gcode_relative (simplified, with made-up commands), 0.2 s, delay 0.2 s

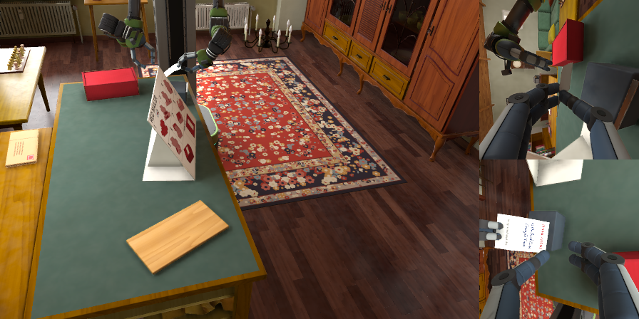R 585 -236 176, 35 38 -86, 3 -92 -40, 28, tips 0 -23 145, 12 22 147, -12 22 147. L 638 -89 178, -21 -93 -31, 6 30 -95, 0, tips 0 6 144, 12 -6 145, -12 -5 147. Base. Camera 2318 -347 942, -75 26 -61, 28 96 6

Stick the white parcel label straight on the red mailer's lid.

T1 G91 G1 X-0.6 Y-8.2 Z-3.2 A0.6 B-0.1 C0.0 S28.8
T2 G91 G1 X-0.3 Y-8.1 Z-2.1 A0.6 B0.0 C0.0 S0.0
M100 (base) -25.2 -48.6 -0.1
